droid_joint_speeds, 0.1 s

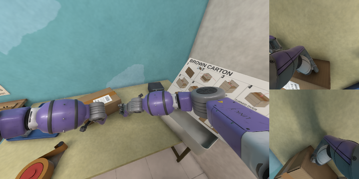R joints 89 28 -105 87 -139 32 46, 590 8 59, 75 64 -19, -12 -14 -98, 0, tips 14 41 124, 17 54 126, 7 44 74, -10 40 66. L joints 95 34 -107 101 41 -75 -32, 518 179 59, 58 69 -44, -5 57 82, 0, tips 9 -58 116, 20 -34 117, 6 -47 65, -10 -43 56. Torso joints 498. Base. Camera 132 -16 546, 78 -15 -60, -19 -98 0

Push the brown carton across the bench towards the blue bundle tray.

[0.10, -0.25, -0.15, -0.29, -0.17, -0.05, 0.18, 1.00, 0.001, 0.021, -0.005, 0.001, -0.023, -0.007, 0.000, 0.000, -0.016, 0.000, 0.000, -0.016, 0.00, 0.03, 0.06, -0.34, -0.02, 0.30, -0.13, 1.00, 0.000, 0.000, 0.000, 0.000, 0.000, 0.000, 0.000, 0.000, 0.000, 0.000, 0.000, 0.000, -0.001, 0.000, 0.000, 0.00]
